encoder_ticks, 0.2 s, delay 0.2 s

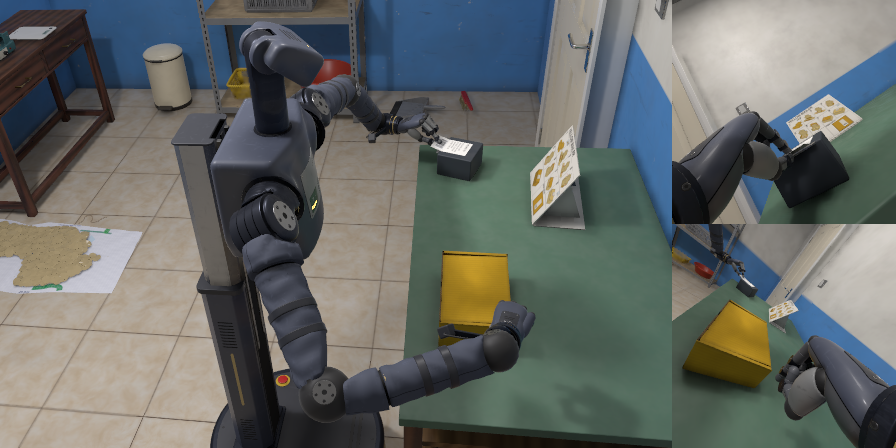R joints 35 49 -33 90 110 -63 -63, 542 -201 955, 12 41 -91, 26 87 42, 0, tips 21 44 80, 18 48 125, 6 44 74, -10 40 66, -22 39 60. L joints 36 75 -115 37 76 94 42, 396 660 905, 80 -29 -53, -50 18 -85, 0, tips 16 -40 123, 18 -52 126, 6 -44 64, -10 -41 57, -21 -41 52. Torso joints 726. Base. Camera 382 -1200 1987, -14 79 -60, 99 13 -6
2446,2608,1678,3069,3295,1333,1336,0,21,44,80,18,48,125,6,44,74,-10,40,66,-22,39,60,2454,2898,744,2465,2909,3116,2528,0,16,-40,123,18,-52,126,6,-44,64,-10,-41,57,-21,-41,52,726,0,0,2048

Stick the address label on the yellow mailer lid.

2445,2609,1679,3071,3295,1333,1336,0,21,44,80,18,48,125,6,43,74,-10,41,66,-22,39,60,2486,2937,748,2519,2875,3099,2517,0,16,-50,120,19,-38,119,6,-45,62,-10,-43,56,-21,-41,52,726,0,0,2048
